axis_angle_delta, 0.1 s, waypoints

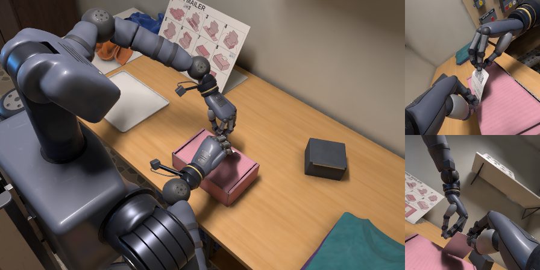R 472 -18 945, 81 14 -57, 57 4 82, 0, tips 15 42 123, 21 51 125, 4 55 124, -12 51 121, -27 50 109. L 537 40 905, -6 -9 -99, -6 99 -8, 0, tips 13 -40 124, 22 -49 125, 4 -53 125, -12 -51 122, -27 -53 109. Base. Camera -92 -463 1752, 51 46 -73, 70 -71 4

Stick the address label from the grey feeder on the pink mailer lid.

right position: -1.3 -0.1 -2.0; rotation: -0.11 0.18 0.98 0.2; gripper: 0.0; thumb: 0.2 1.1 -0.4; index: -0.1 -1.0 -0.4; middle: 0.0 -0.4 -0.2; ring: 0.0 0.0 0.0; little: 0.0 0.0 0.0
left position: -2.3 -1.9 -0.6; rotation: -0.83 0.41 0.37 0.9; thumb: 0.2 -0.5 -0.1; index: 0.0 -0.1 0.0; middle: 0.0 0.0 -0.1; ring: 0.0 0.0 0.0; little: 0.0 0.0 0.0
base: 0.0 0.0 0.0
